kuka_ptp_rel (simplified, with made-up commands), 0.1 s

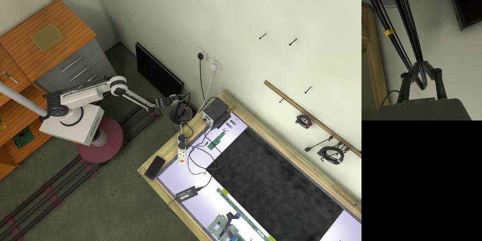R joints 60 84 159 25 36 -21, 523 -745 527, 61 -58 -54, 74 66 13, 9. Torso joints 230. Base. Camera -337 -1077 2347, 33 16 -93, 27 -96 -6

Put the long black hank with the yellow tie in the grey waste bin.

PTP_REL {A1 -0.01, A2 -0.11, A3 -0.21, A4 -0.38, A5 0.50, A6 0.37}
GRIP(0.0)
SET_torso({t1 -10.0})
